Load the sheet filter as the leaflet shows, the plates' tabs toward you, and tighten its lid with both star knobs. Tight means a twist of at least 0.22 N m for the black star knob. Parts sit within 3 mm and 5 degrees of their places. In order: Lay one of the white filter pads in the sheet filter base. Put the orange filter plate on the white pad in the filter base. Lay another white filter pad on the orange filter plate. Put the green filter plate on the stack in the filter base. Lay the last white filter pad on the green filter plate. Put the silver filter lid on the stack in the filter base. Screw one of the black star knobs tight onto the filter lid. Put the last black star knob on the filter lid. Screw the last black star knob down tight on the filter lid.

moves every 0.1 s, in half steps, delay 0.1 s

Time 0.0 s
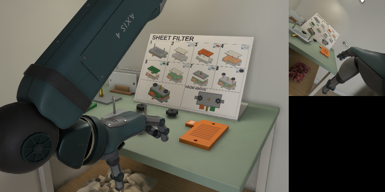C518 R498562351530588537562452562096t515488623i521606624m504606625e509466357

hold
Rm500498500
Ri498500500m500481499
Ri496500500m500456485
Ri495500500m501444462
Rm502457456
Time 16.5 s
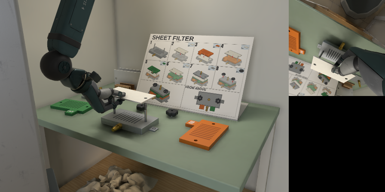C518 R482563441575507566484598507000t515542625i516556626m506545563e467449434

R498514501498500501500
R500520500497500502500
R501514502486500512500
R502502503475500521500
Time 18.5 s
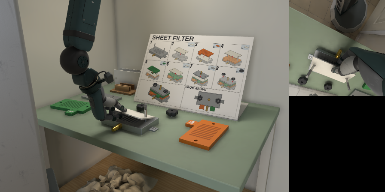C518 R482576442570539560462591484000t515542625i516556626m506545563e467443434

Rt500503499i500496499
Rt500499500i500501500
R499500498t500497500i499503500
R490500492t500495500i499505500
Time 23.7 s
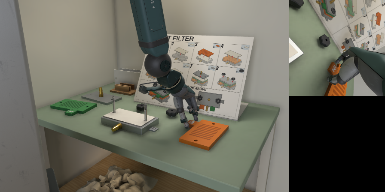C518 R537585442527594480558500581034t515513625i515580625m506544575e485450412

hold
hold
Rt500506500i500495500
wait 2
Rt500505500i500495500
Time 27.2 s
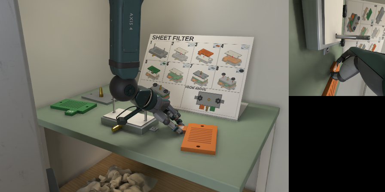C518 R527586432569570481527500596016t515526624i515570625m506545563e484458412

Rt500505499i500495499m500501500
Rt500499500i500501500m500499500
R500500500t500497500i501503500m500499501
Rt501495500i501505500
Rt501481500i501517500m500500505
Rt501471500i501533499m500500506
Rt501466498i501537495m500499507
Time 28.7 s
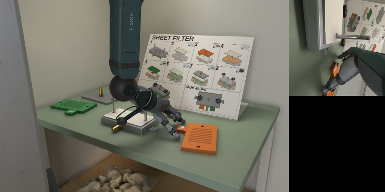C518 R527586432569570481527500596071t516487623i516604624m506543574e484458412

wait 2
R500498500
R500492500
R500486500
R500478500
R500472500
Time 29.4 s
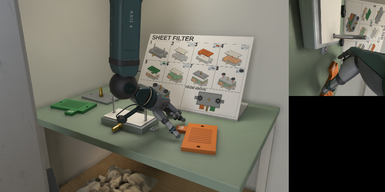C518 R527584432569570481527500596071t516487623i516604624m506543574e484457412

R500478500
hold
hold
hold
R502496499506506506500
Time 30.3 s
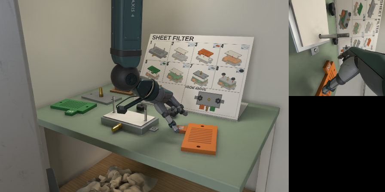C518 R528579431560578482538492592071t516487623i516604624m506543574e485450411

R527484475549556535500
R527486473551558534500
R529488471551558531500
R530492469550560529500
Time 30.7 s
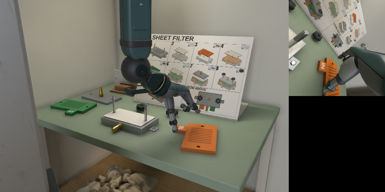C518 R532576427534594493573478565071t516487623i516604624m506543574e489445406

R530494469550560529500
R528496470552560528500
R525498469551560527500
R522502471550558525500
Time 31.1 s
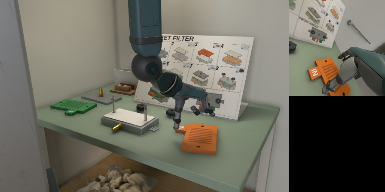C518 R537575422516597518596480520071t516487623i516604624m506543574e491443399

R517504475546556523500
R511506481535544518500
R507506488524528511500
R501504494512514504500
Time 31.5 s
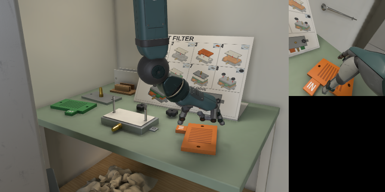C518 R541576418513589543598497479071t516487623i516604624m506543574e493444395

hold
hold
hold
R500500500
hold
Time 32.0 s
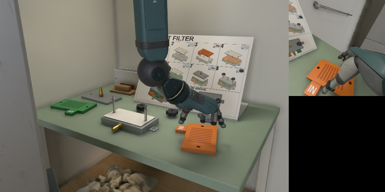C518 R541576418514587547596500473071t516487623i516604624m506543574e493445394

hold
R497520499503502501500
R496540501
R496550501503502501500
R497544499
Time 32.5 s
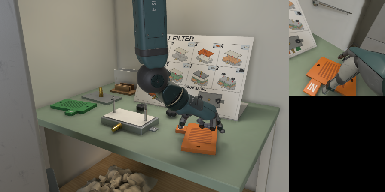C518 R540581418514587548596500472071t516487623i516604624m506543574e493449394

R499528498
hold
hold
hold
Rt500507501i500495501
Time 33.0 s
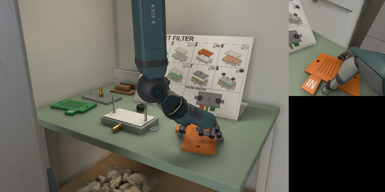C518 R540586418514586548596501471071t516487623i516604624m506543574e492455394

Rt500510501i500494501
Rt500509501i500494501
Rt499503501i499503499
Rt500506502i499500500m500500499
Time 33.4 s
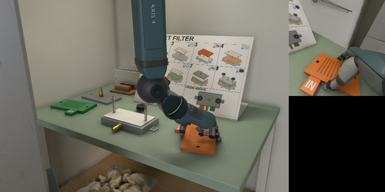C518 R540586418514586548596500471062t515494624i516597626m506543574e492455394

Rt500508502i499499500m500500497
hold
R501500502494494502500t500505501i500497501m500500497
R501498502487488502500m500500497
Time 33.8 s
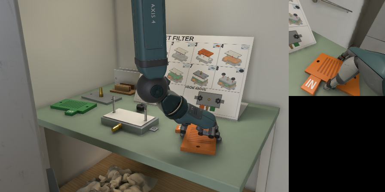C518 R540586418514587548596500471061t515495625i515599626m506543571e492455394

R502498503479480504500m500500497
R503498505473472506500t499505501m500500497
R504498507470468505500
R502498506471466502500
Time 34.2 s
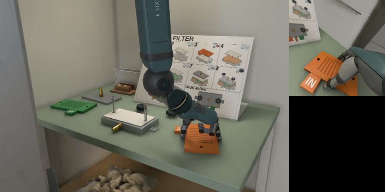C518 R540586418505594535599500487061t516496625i515599626m507543568e493452395

R502498506471466500500
R502498506473466499500
R502498506475466498500t498504500i501496501m500501499
R499498506476466496500
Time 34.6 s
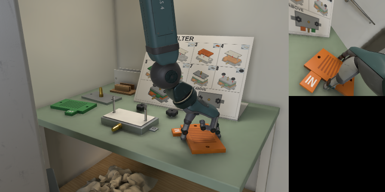C518 R541586418498599516599500511060t516496625i515599626m507543567e492449396

R499500506475464495500
R499500506476464492500
R499498506476464492500t499505501i500495501
R499500506477464491500
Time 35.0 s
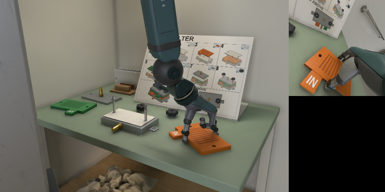C518 R541586418501600498594499535061t515496624i515599626m506544566e492449397

R498500504480470491500
R497500502485476491500
R497500502491486494500t500506501
R499500503496494498500
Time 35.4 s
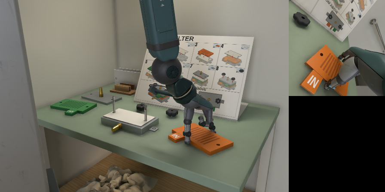C518 R540586418509599486584500554060t514496624i515598626m506544566e491448399

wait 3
Rt501505501
hold
hold
Rt501508501i500492502
Rt501519501i500482502
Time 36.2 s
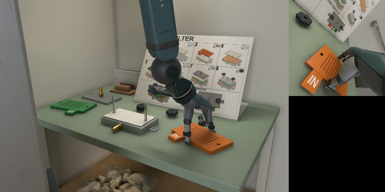C518 R540586419509599486584500555060t515496625i515598626m506544566e491448399

Rt501531500i501469502
R499498498t501534499i501466501m500500498
R499482498i502467501m500500497
R496462501
R474438505500498500500
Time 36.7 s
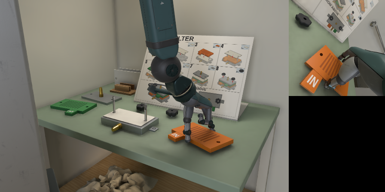C518 R540584419509599486584500555058t515498625i515597626m507544564e491447399

R447420511501496502500m500501499
R422410520501492502500
R407410530501490502500
R393422541502486503500
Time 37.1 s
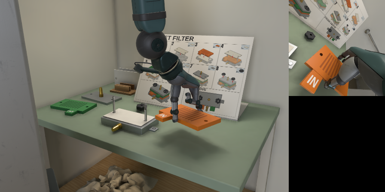C518 R529567421510599487582500558058t515498625i516597626m506545563e489431402

R385438551502482503500
R381462563502476503500
R383484574501472502500
R389506582501470502500
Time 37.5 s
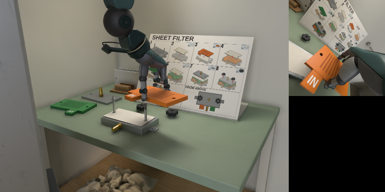C518 R506556432510599490573500569058t515498625i516597626m506545563e480416411

R399520583499470503500
R425522568499476503500
R452516548501484502500
R474510526500492500500
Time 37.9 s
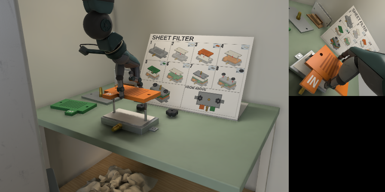C518 R489559446511599492558500581058t515498625i516597626m506545563e471418425

Rt503533499
hold
R498498501500500500500
hold
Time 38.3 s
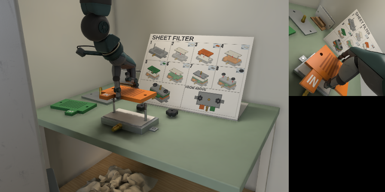C518 R487560448511599492556500583058t516498625i516597626m506545563e469420427

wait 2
R500506500
R502512499501498497500
R502512499
R499510498
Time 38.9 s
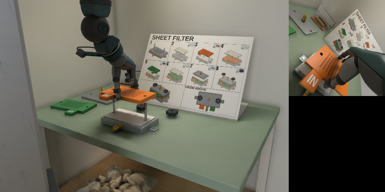C518 R487562448512599492556500583058t516498625i516597626m506545563e469421428

R499508498
R500508500
R500508500
R500508500
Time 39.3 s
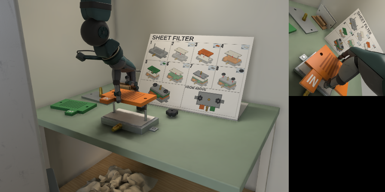C518 R487564448512599492556499583058t516498625i516597626m506545563e469423428

R500508500
R500506500
R500504500
Rt500533499i501466500
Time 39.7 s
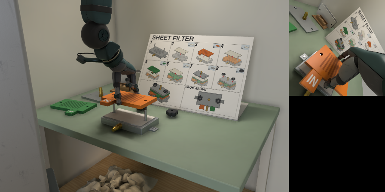C518 R487565448512599492556500583058t516498625i516597626m506545563e470425428

hold
hold
R499510498500498500500
R499522498499498498500
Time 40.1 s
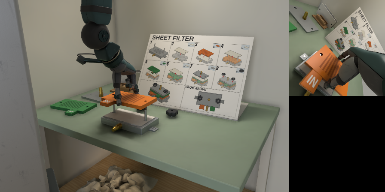C518 R487566448512599492556499583059t516497624i516596626m506545563e470425428

R499534498
R499540498
R497542499
R497552499t501536499i502469501
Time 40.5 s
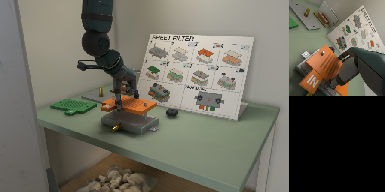C518 R487570448513599493555499584059t515496624i515595626m506545563e470430429

R499552498
R498546497
hold
R497500499
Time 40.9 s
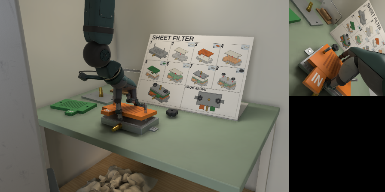C518 R487579448513599492555500584059t515497624i515597626m506545563e471438430

hold
hold
Rt500517501i500484502
R497496499t500501500i499500500
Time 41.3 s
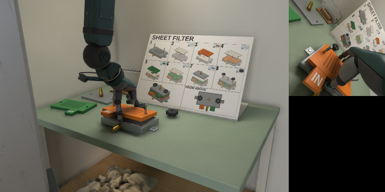C518 R487579448513599492555499584059t515498624i515597626m506545563e471439430

Rt500498500i500502500
R498496501t500496500i500503499
R498486501t500491499i501503499m500499503
R500474500t500491498i501504499m500499506
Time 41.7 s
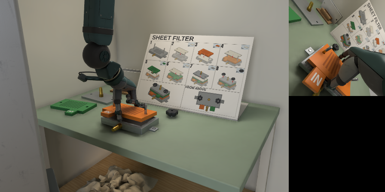C518 R487579448513599492555499584064t516495624i515601625m506545563e471438430

R500466500t500495499i500504499
R500466500m500500506
R500478500m500500505
R500492500m500499505
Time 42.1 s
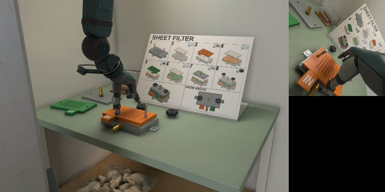C518 R487573448513599492555499584073t515487623i515606624m506544569e471432429

hold
hold
hold
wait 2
R499486510501500502500t500512502i500489502
